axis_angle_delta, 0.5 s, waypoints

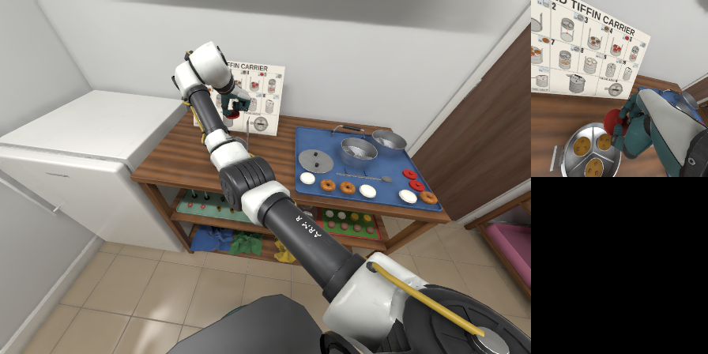R 728 -203 179, 14 7 -99, 48 -88 0, 4, tips 17 33 106, 18 60 107, 6 43 68, -10 41 61, -21 40 55. Base. Head -25 40. Camera 137 -38 507, 60 -32 -73, -42 -91 6

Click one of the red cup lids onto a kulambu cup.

position: -1.1 5.0 -8.5; rotation: 0.27 -0.02 0.96 1.3; gripper: 0.2; thumb: 0.0 0.0 -0.1; index: 0.0 -0.1 -0.1; middle: 0.0 0.0 0.0; ring: 0.0 0.0 0.1; little: 0.0 0.0 0.0
base: 0.0 0.0 0.0
